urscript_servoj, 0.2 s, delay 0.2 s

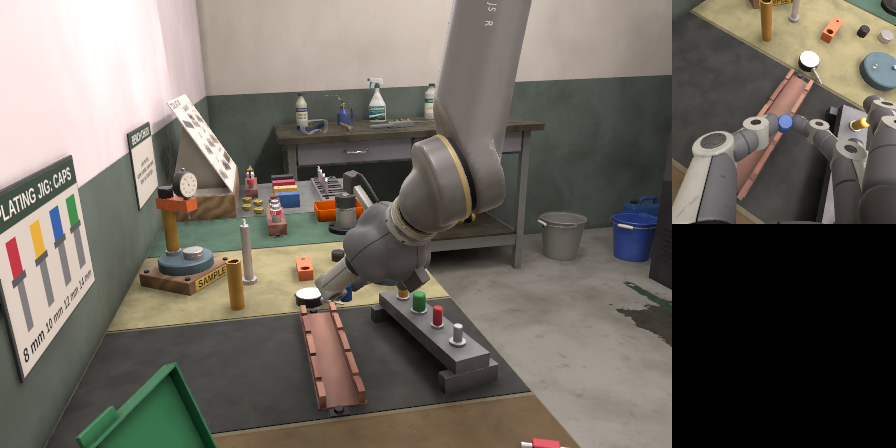R joints 0 54 12 112 98 -61 78, 620 -89 120, 35 -63 -69, -84 -54 7, 11, tips 0 -17 175, 30 98 175, 0 17 177, -30 94 177. Torso joints 944. Camera 687 592 425, -7 -95 -30, -100 9 -4
servoj([0.0006, 0.9355, 0.2089, 1.9576, 1.7145, -1.0584, 1.3642])
rq_move(237)
set_thumb([0.000, -0.017, 0.175])
set_index([0.030, 0.098, 0.175])
set_middle([0.000, 0.017, 0.177])
set_ring([-0.030, 0.094, 0.177])
set_torso([0.944])

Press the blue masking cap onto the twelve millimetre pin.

servoj([-0.0750, 0.8465, 0.2259, 2.2762, 1.5327, -1.1106, 1.6406])
rq_move(255)
set_thumb([0.000, 0.007, 0.162])
set_index([0.030, 0.095, 0.176])
set_middle([0.000, -0.021, 0.156])
set_torso([0.945])
